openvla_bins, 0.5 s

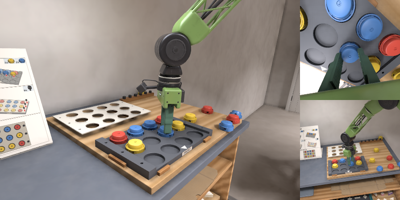R 49 92 618, -5 96 28, -13 -28 95, 36. Base. Camera 301, 5 -96 -28

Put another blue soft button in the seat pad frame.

128 129 128 128 128 128 118 128 128 128
